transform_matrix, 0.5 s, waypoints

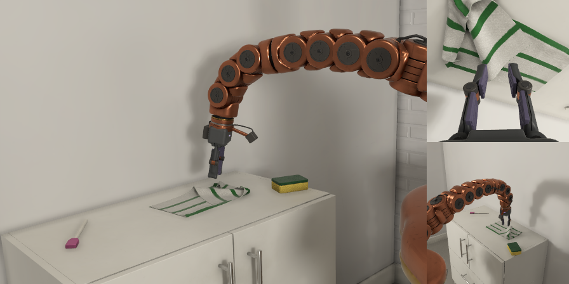R 433 645 81, 3 18 -98, -98 22 1, 31. Camera -959 518 449, 98 9 -20, 8 -100 -5
matrix: -0.217 -0.976 0.034 0.433 -0.959 0.220 0.180 0.645 -0.183 0.007 -0.983 0.081; gripper: 0.031

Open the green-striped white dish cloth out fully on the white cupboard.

matrix: 0.383 -0.920 -0.085 0.397 -0.901 -0.393 0.186 0.650 -0.205 0.006 -0.979 0.071
